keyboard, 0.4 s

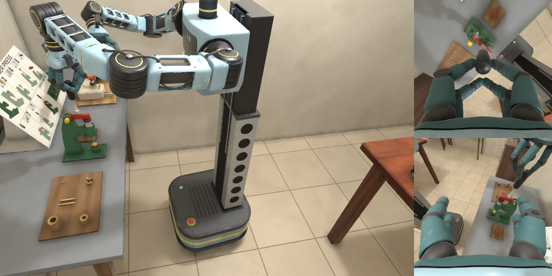R -377 472 982, 33 46 -83, -89 -15 -44, 112, tips 19 -66 131, 19 66 131, -19 66 131, -19 -66 131. L -419 482 774, 1 100 0, 61 0 79, 20, tips 18 18 130, 19 -18 131, -19 -5 126, -19 5 126. Base. Camera 1574, 3 66 75, 100 -4 0

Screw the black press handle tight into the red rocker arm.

L> a13 s5 e42 x15
